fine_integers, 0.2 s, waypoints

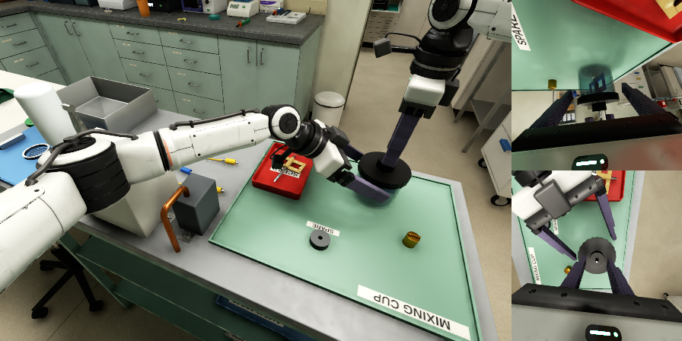R 599 -202 138, 0 0 -100, 93 -37 0, 50. L 592 -171 76, 21 -79 -57, 97 25 1, 120. Camera 152 13 464, 72 12 -68, 16 -99 0
59854,-20228,13831,-25983,-17659,23,4961,59176,-17067,7553,13961,17992,-7206,11968

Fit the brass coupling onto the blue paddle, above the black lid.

57189,-21154,15418,-25984,-17670,36,4961,58115,-13241,11097,13998,17978,-7260,11968
